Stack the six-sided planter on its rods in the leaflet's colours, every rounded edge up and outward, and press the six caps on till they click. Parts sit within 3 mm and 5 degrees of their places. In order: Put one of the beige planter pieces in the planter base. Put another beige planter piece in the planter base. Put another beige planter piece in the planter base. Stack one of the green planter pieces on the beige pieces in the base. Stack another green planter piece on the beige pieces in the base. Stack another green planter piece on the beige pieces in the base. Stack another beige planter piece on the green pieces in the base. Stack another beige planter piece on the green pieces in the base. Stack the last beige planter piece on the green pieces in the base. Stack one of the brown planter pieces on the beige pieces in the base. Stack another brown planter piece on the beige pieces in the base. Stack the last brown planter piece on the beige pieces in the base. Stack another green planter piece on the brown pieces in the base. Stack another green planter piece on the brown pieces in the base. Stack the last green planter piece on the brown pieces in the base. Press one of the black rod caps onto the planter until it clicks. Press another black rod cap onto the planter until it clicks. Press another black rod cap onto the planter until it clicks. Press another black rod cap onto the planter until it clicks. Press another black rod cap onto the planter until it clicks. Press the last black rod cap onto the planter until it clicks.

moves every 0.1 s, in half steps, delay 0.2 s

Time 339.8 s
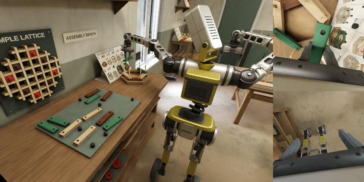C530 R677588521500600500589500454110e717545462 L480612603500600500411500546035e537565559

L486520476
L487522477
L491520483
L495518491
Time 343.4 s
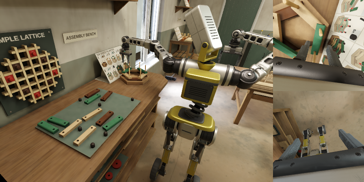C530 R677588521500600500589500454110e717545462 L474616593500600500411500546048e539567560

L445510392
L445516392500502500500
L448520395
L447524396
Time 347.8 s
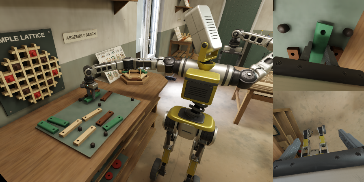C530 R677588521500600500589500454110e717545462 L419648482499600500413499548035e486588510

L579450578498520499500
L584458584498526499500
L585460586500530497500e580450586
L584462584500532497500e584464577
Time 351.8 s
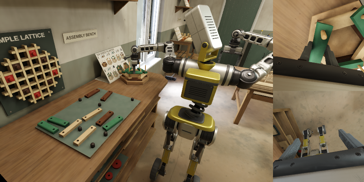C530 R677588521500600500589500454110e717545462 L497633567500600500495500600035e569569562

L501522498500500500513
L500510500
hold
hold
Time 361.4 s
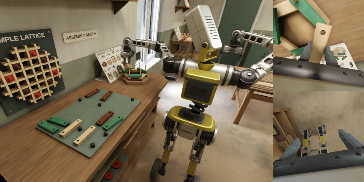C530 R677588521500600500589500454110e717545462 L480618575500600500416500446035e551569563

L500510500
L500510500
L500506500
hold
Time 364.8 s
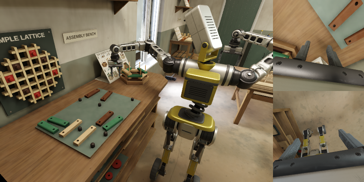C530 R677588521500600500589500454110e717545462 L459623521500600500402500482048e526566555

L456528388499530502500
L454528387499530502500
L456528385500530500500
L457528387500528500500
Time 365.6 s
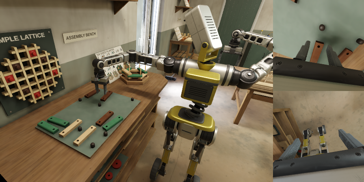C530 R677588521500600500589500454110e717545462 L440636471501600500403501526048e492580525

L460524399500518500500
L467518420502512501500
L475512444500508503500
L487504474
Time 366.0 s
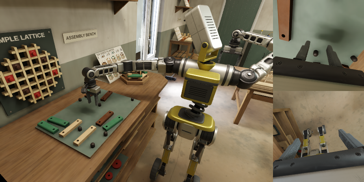C530 R677588521500600500589500454110e717545462 L431641447502600500408501540048e485590498

L495500493
hold
hold
B499500500
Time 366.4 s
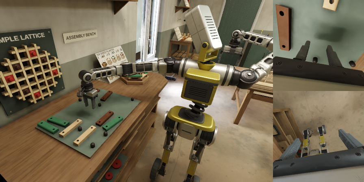C530 R677588521500600500589500454110e717545462 L429642442500600500410500543048e484591488

B492500500
B479500500
B464500500
B452500501
B445500501
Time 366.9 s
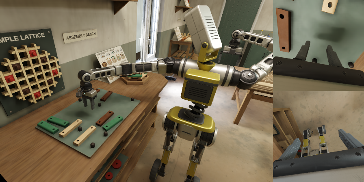C530 R675588518500600499589500454110e715545458 L427642439500600500410500543048e482591485

B442500501
B443500501
B448500501
B458500500
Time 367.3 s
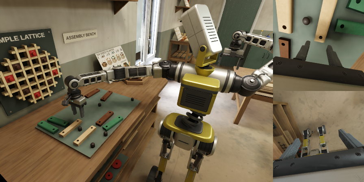C530 R664588497500600500589500454110e704545438 L416642418500600500409500542048e472591464

B470500500
B484500500
hold
hold
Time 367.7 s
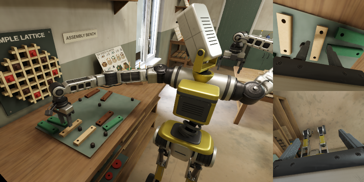C530 R655588479500600500589500454110e695545421 L407643400500600500409500542048e463591446

hold
hold
hold
hold
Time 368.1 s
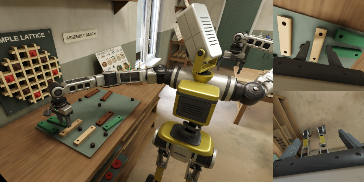C530 R655588479500600500589500454110e695545420 L407642399500600500409500542048e462591446

hold
L499520502
L499540504
L500546503
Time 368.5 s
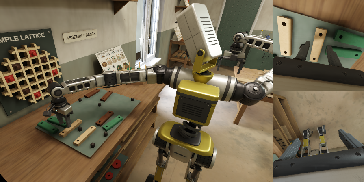C530 R655588479500600500589500454110e695545420 L407643399500600500409500542048e462591446

L499542502
L500534500
L500524500
L500512500
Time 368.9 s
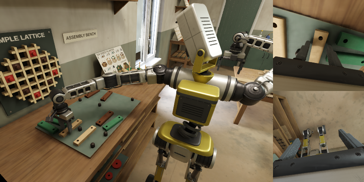C530 R655588479500600500589500454110e695545420 L407652400500600500409500542048e463594445

hold
hold
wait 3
L500498503
hold
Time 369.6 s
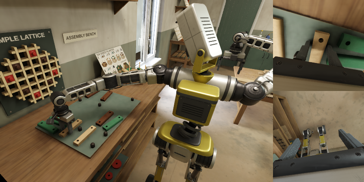C530 R655588479500600500589500454110e695545420 L407655400500600500409500542048e463595445

hold
hold
L501500498500500500478
hold
hold
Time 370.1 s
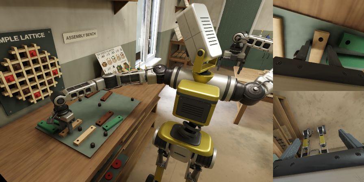C530 R655588479500600500589500454110e695545420 L407654400500600500409500542048e463595446

hold
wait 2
L500472500
L503442505
L521428532500502500500
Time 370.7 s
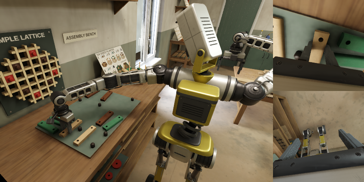C530 R655588479500600500589500454110e695545420 L407654400500600500409500542035e463595446

L538428558500506500500
L550446584500518497500
L560466597500532497500
L565478601501540498500
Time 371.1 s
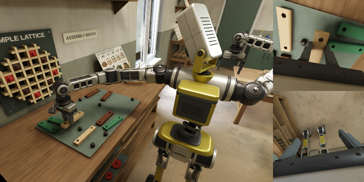C530 R655588479500600500589500454110e695545420 L411640406499600500410499544035e463590457

L567480602501544498500
L564480603500548497500
L564480603500550497500
L564480603498552499500
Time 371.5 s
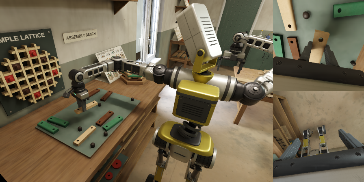C530 R655588479500600500589500454110e695545420 L424634428499600500426499567035e471579484

L564478603498556499500
L565478604500558497500
L564480603501560498500
L564480603500562500500
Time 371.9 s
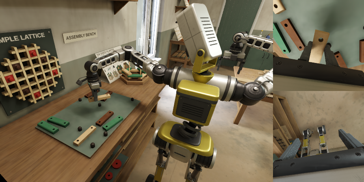C530 R655588479500600500589500454110e695545420 L438630451500600499458501591035e489566502

L564480603500562500500
L565480601501562498500
L564480600501564498500
L562478601500564497500
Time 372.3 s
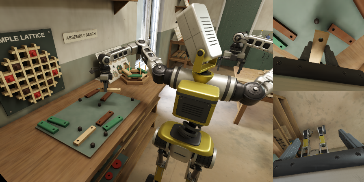C530 R655588479500600500589500454110e695545420 L452625473499600499503501600035e512559514

L562478601500564497500
L562480601500564500500
L562480601502562501500
L564480600501562498500
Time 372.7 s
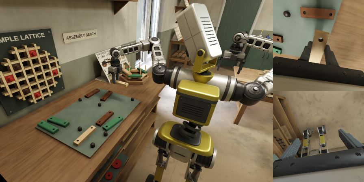C530 R655588479500600500589500454110e695545420 L466621495500600499550501587035e535555517

L564480600501562498500
L562480601501560498500
L562480601500558500500
L564484603500558500500
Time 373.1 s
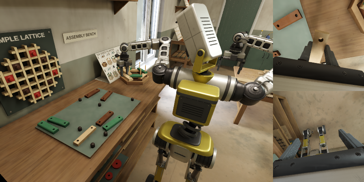C530 R655588479500600500589500454110e695545420 L480616518500600500584501554035e552553514

L564488603501556498500
L562492601501554498500
L562494601501552498500
L564496603501548498500
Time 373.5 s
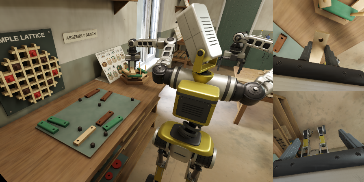C530 R655588479500600500589500454110e695545420 L494613541500600499599501512035e560553512

L564500603501544498500
L560502597503540500500
L555500591503536500500
L542500572501526498500
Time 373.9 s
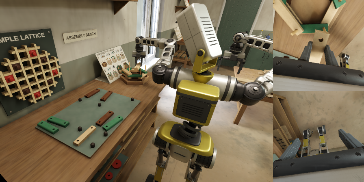C530 R655588479500600500589500454110e695545420 L508612563500600499597500474035e560556513

L528500548501516498500
L511500524
L502500507
hold
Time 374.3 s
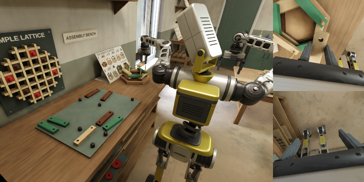C530 R655588479500600500589500454110e695545420 L518612579500600500589500454035e554560516

hold
L507512516
L515524530
L511528524
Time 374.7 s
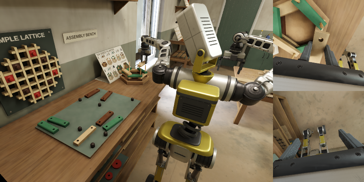C530 R655588479500600500589500454110e695545420 L519612580500600500589500454035e553561517

L504522514
L502516504
L500516500
L500516500
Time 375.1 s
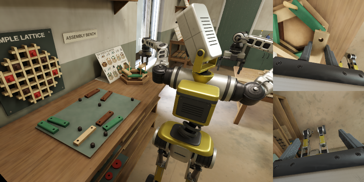C530 R655588479500600500589500454110e695545420 L521618585500600500589500454035e550565519

L500512500
L500506500
hold
hold
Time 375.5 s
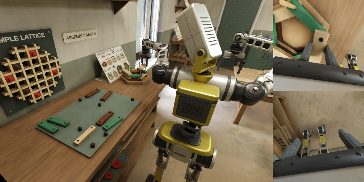C530 R655588479500600500589500454110e695545420 L521621585500600500589500454035e550567519

L500516500
L500532500
L500542500
L500544500
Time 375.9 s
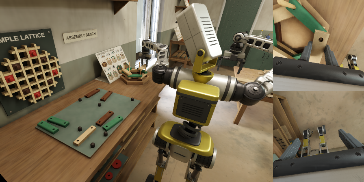C530 R655588479500600500589500454110e695545420 L521623585500600500589500454035e551567519

L500540500
L500534500
L500524500
L500516500500500500513
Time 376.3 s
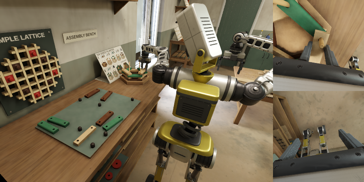C530 R655588479500600500589500454110e695545420 L521632585500600500589500454035e552572520

L500508500
hold
hold
hold
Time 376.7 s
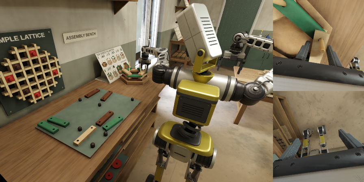C530 R655588479500600500589500454110e695545420 L521636585500600500589500454048e552574520

hold
L500470500
L498436499
L496406492
L492400478500498500500
L477432448500488500500
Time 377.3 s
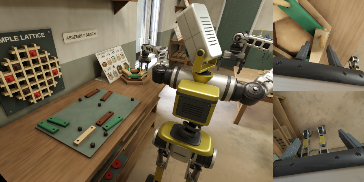C530 R655588479500600500589500454110e695545420 L521629585500600500589500454048e552570519

L464472420500476500500
L455492402499466502500
L450498393499460502500
L448504386498456499500
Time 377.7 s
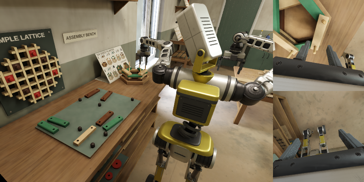C530 R655588479500600500589500454110e695545420 L516614574500600501593500463048e558560515

L446510385498452499500
L446514385497450500500
L446516385499446502500
L448518386499444502500e492492501
